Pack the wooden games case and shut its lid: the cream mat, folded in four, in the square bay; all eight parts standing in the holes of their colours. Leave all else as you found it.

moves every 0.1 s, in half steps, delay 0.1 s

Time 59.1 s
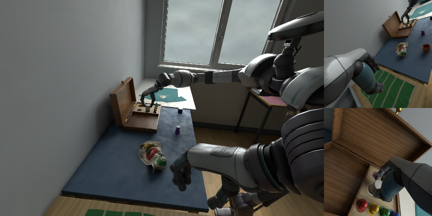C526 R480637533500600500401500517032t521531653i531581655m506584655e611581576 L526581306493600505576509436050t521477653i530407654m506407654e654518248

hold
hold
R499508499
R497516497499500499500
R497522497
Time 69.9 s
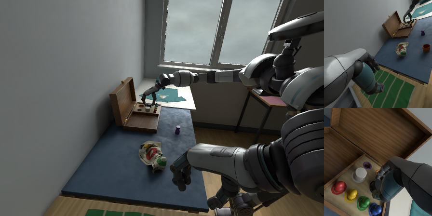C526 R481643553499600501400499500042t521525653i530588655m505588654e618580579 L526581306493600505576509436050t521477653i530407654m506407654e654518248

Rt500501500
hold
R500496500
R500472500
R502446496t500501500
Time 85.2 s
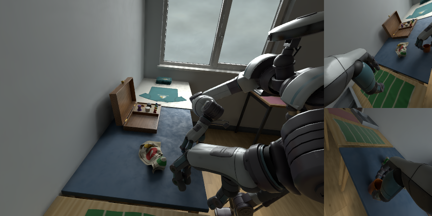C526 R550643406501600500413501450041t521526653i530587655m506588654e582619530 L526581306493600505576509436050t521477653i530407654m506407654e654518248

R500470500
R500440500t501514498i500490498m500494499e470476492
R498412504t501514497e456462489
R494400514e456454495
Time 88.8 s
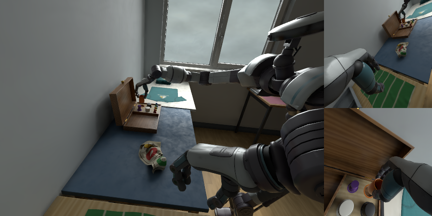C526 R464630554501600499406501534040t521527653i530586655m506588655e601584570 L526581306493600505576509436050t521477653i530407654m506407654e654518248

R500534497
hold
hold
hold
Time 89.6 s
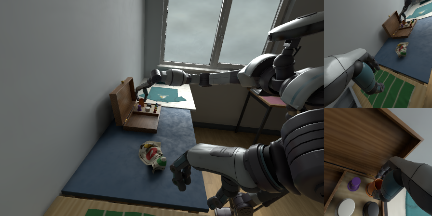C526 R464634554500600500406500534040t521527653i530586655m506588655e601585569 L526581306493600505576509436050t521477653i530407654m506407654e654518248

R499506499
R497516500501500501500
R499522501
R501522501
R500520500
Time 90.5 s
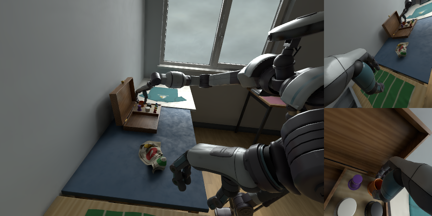C526 R464640554500600500406500534040t521527653i530586655m506587655e601588568 L526581306493600505576509436050t521477653i530407654m506407654e654518248

R500502500t501511499i500493499m500495499
Rt500504500i500498500m500498500
Rt500499500i500501500m500501500
hold
Ri500501500m500501500
Rt500499500i500501500m500501500
Rt500497500i500503500m500503500
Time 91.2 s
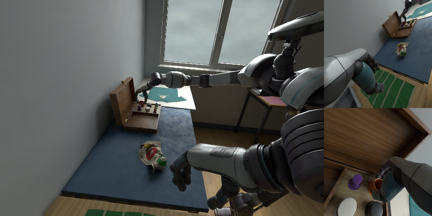C526 R464640554500600500406500534044t521525653i530588655m506589655e601588568 L526581306493600505576509436050t521477653i530407654m506407654e654518248

Rt500494500i500508500m500507500
Ri500506500m500506500
Rt501498500m500503500
hold
Rt501501500
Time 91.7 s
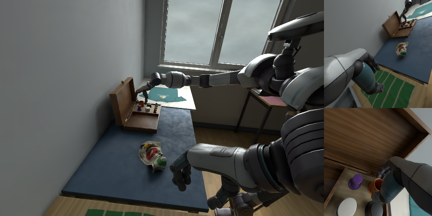C526 R464640554500600500406500534055t521520653i530595655m506595655e601588568 L526581306493600505576509436050t521477653i530407654m506407654e654518248

R500494500
R500470500
R501440499
R510414488497500503500e504468516
R525408474494502503500e514466520 L500502503t500499500i500501500m500502500
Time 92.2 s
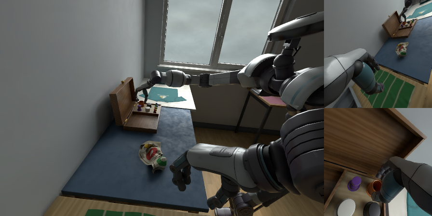C526 R464632554499600500406499534054t521520653i530595655m506595655e602584570 L526581306493600505576509436050t521477653i530407654m506407654e654518248

R544422453490502504500e529474525 L494510525500502500500t500495500i500505500m500505500
R560444432487502504500e540484525 L485522551499504499500i500508500
R567458422484502504500e546488525 L478536576499506499500t500496500i500504500m500505500
R566458418483502505500e545488524 L472542590499508499500t500496500i500505500m500505500
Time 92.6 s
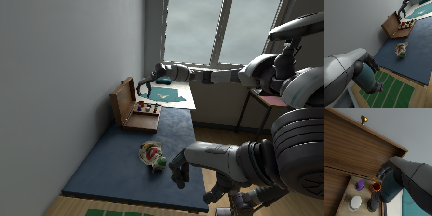C526 R472619545496600495406498535054t521520653i530595655m506595655e607581574 L525583311493600505575508435042t521474653i530411654m506411654e650521247

R564462417481504507500e542490521 L471546597499510499500m500505500
R560462412480504508500t500502500i500497500m500498500 L469546598499510499500t500496500i500503500
R550460408477502508500t500505500i500494500m500494500 L471544600499508499500t500499500i500501500m500501500
R541464401474502508500 L472546598500508500500t500494499i500504499m500502499
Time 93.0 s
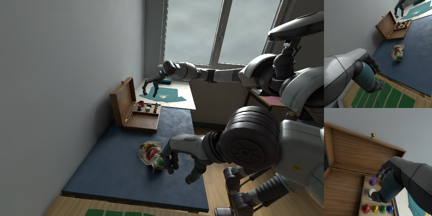C526 R486609525489598481408497538052t521521653i530593655m506594655e617579579 L518593332496600505571506430032t521469653i530416654m506417654e628544246

R528466399473504509500t500504500 L472544598500508500500t500498500i500501500m499500500
R517470396471506511500t500503500i500497500e490520490 L472544598499510499500t500497500i500501500m500501500
R505472395470504512500t500499500i499500500e483526485 L471544600497510500500t500501501i500498501m500499501e406600543
R498476394469504513500t499500500e476536478 L469546598497508500500t500501500
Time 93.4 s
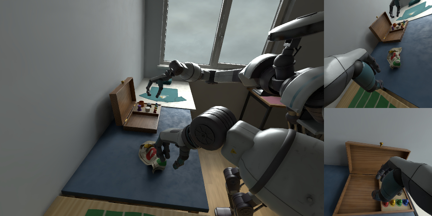C526 R491602505482593467409497541043t522526653i530589655m506589655e616581578 L513601350497600504567505426029t522466653i530418654m506417654e614562251

R497478395469506513500t500501500i500501500e474544472 L471544597500508500500
R498474394469506513500 L474544597500508500500
R498474394469504513500 L475550593499508501500
R498478394469504513500 L477556586497508500500
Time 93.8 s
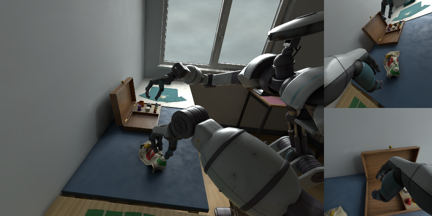C526 R490596483472581449411498545042t521526653i530589655m506589655e611590572 L507611370498600504562504422030t521467653i530416655m506417655e595579262

R497476392470506515500e465564448 L481566562500506500500
R497476395470506515500e463564444 L488576539500504500500
R498480411474504514500e470558445 L497574517
R499484432480504508500e479548454 L501560504
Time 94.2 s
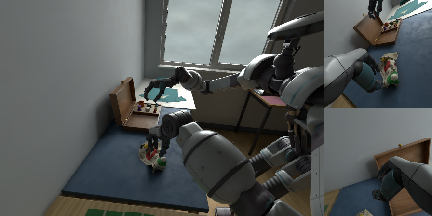C526 R489591460463565434413499549042t521527653i530589655m506589655e603602562 L503624384499600502559503419030t521467653i530416655m506417655e586591272

R501490463489502505500e488526473 L501534499
hold
L500500500
hold
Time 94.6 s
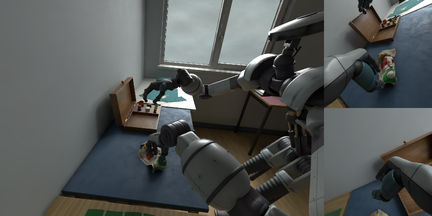C526 R488589450459557429413500550042t521527653i530589655m506589655e600609556 L503632385498600503559503419030t521467653i530416655m506417655e587594273

hold
hold
L500526500
L500552500
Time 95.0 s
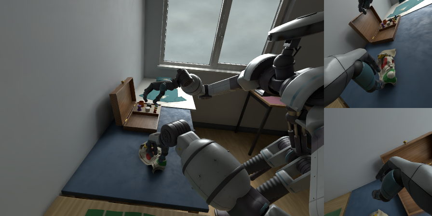C526 R488589450459557429413500550042t521527653i530589655m506589655e600609556 L503632385498600503559503419030t521467653i530416655m506417655e588594273

L503572500
L500572500
L500562500
L500544500
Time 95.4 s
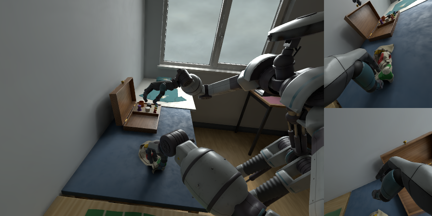C526 R488589450459557429413500550042t521527653i530589655m506589655e600609556 L503645385499600503559503419030t521467653i530416655m506417655e590599274

L501524499
hold
hold
hold
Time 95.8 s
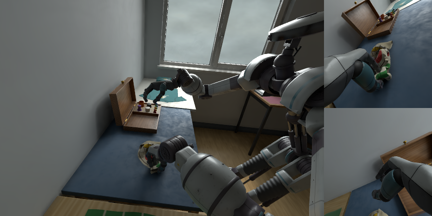C526 R489589450459557429413500550042t521527653i530589655m506589655e600609556 L503650385498600503559504419030t521467653i530417655m506417655e591601275

L500506500t500499500i500502500m500502500
L501504499t500495500i500506500m500506500
Le497494497
L501504499t500496500i500506500m500506500
Lt500497500i500506499m500506499
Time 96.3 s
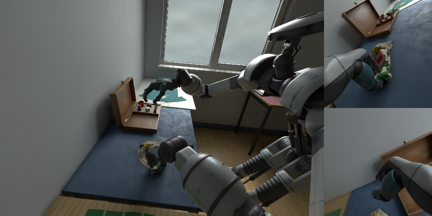C526 R488589450459557429413500550042t521527653i530589655m506589655e600609556 L503650385498600503559504419023t522464653i529420655m506421655e591600274

Lt500497500i500506499m500506499
Lt500496500i500506500m500505500
Lt500496500m500504500
Lt500496500i500505500m500504500
